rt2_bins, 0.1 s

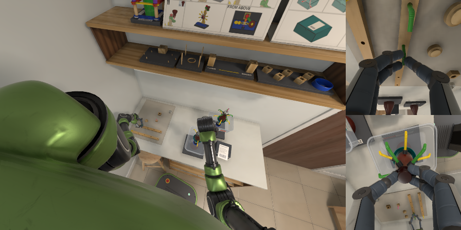R 484 28 294, 0 0 -100, -100 -6 0, 15, tips 0 -16 144, 12 16 146, -12 16 146. L 413 546 58, 15 -30 -94, 97 24 8, 1, tips 0 10 145, 12 -8 146, -12 -8 146. Base. Camera 95 36 1019, 48 26 -83, 48 -88 0

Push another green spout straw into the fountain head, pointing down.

0 128 128 128 128 128 128 254 128 128 128 128 128 128 128 128 128 128 128 128 128 128 128 255 128 128 128 128 128 128 128 128 128 128 128 128
